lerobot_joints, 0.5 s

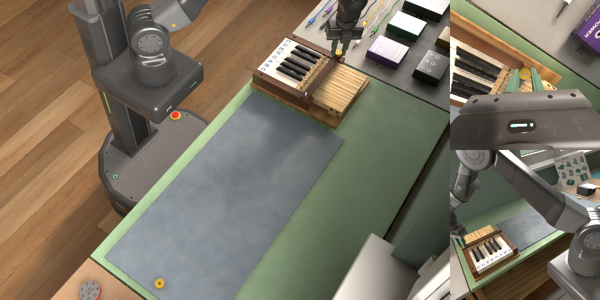R joints -48 55 64 0 61 -79, 522 415 90, 0 0 -100, 80 60 0, 23. Torso joints 405. Base. Camera 918 -766 1258, -33 45 -83, 81 59 -1
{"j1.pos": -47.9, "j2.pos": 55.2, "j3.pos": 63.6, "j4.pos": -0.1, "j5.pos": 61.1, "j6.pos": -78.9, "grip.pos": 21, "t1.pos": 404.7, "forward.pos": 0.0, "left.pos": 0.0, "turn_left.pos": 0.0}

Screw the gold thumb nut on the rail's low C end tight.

{"j1.pos": -48.1, "j2.pos": 55.3, "j3.pos": 63.6, "j4.pos": -0.5, "j5.pos": 60.9, "j6.pos": -17.6, "grip.pos": 0, "t1.pos": 404.7, "forward.pos": 0.0, "left.pos": 0.0, "turn_left.pos": 0.0}
